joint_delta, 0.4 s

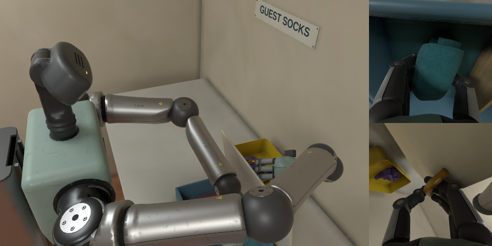R joints 107 27 -119 68 -39 69 -9, 608 -58 300, -33 72 -61, -88 0 47, 2, tips 0 -11 145, 23 -3 143, 0 8 146, -23 7 146. L joints 89 -12 -113 76 -60 1 90, 471 -162 41, 5 -12 -99, 0 99 -12, 22, tips 0 25 145, 23 -14 147, 0 -14 147, -23 -13 147. Torso joints 760. Base. Camera 135 -660 1017, 27 77 -58, 94 -34 -1

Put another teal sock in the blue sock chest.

R504501499503499499500498t500516491i500500500m500499500r500499500 L494500496498505494498498t500499500i500501500m500500500r500500500 B500500500
